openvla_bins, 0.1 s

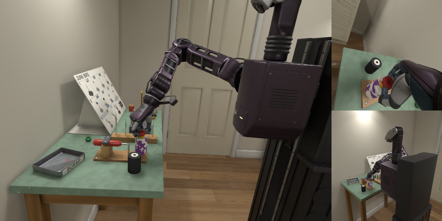R -88 91 708, -7 95 31, -68 18 -71, 12, tips 13 23 90, 14 57 92, 6 38 53, -9 36 47, -18 36 43. Base. Camera 400, 7 -95 -30

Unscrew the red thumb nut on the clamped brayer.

127 127 128 129 114 125 0 128 128 128 129 129 129 128 128 128 128 128 128 128 128 128 128 128 128
